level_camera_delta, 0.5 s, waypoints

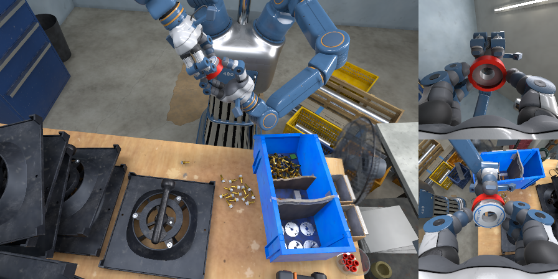R -6 427 525, 58 80 -16, -18 -7 -98, 46, tips 0 -35 116, 16 33 118, -16 34 118. L 21 458 519, -67 -73 10, 73 -68 -9, 51, tips 0 38 116, 15 -35 117, -15 -36 117. Camera 879, 0 83 56, 100 0 0

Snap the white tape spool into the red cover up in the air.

R500500500500500500508t500496500i499504500m501502500 L500500500500500500485t500491497i497508498m502508498
